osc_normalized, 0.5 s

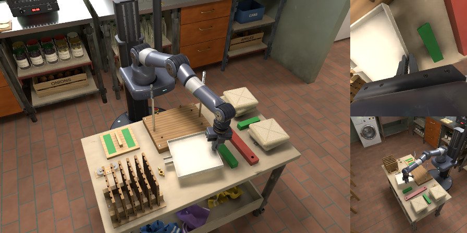R 732 98 89, -1 -6 -100, 29 95 -6, 7. Base. Camera 1342 -427 1055, -64 32 -70, 44 90 1

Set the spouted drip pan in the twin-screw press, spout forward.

[-0.014, -0.107, 0.020, -0.010, -0.003, -0.494, 1.00, 0.000, 0.000, 0.000]
